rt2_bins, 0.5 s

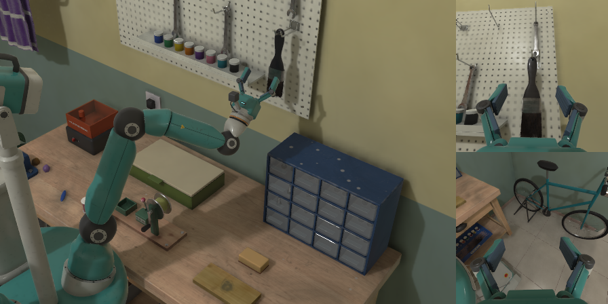R 438 -261 285, 66 49 -56, 62 -78 6, 96. L 213 735 570, -12 77 63, 98 18 -2, 87. Camera 1175 -429 1379, -56 59 -59, 72 69 1

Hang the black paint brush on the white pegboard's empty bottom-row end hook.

0 128 128 128 128 128 128 0 133 101 114 129 128 127 1
